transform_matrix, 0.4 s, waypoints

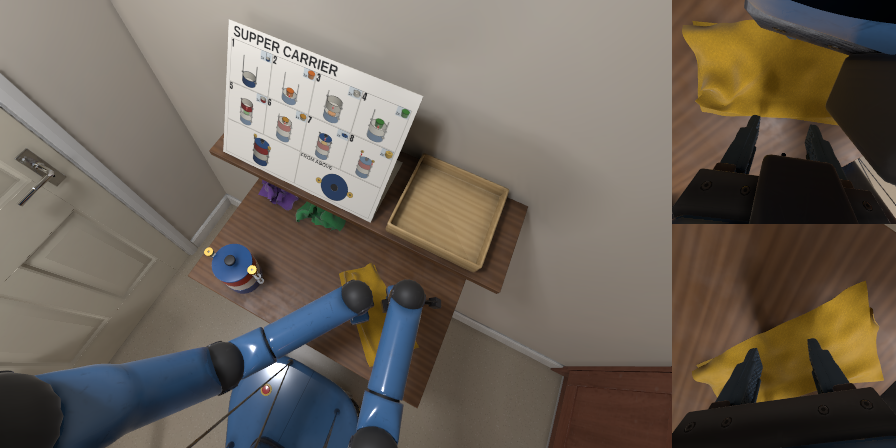R 516 -144 60, 4 -1 -100, -81 -59 -2, 57. L 462 -45 60, 6 -4 -100, -76 -65 -2, 58. Base. Camera 293 -51 1037, 36 17 -92, 47 -88 2
right matrix: 0.592 -0.805 0.037 0.516 -0.806 -0.592 -0.014 -0.144 0.033 -0.022 -0.999 0.060; gripper: 0.057
left matrix: 0.652 -0.756 0.058 0.462 -0.755 -0.655 -0.041 -0.045 0.069 -0.017 -0.997 0.060; gripper: 0.058
base: 0.000 0.000 0.000

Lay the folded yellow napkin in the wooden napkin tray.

right matrix: 0.722 -0.691 -0.022 0.537 -0.691 -0.723 0.020 -0.140 -0.030 0.000 -1.000 0.050; gripper: 0.060
left matrix: 0.737 -0.675 0.025 0.457 -0.675 -0.738 -0.028 -0.057 0.037 0.004 -0.999 0.046; gripper: 0.061
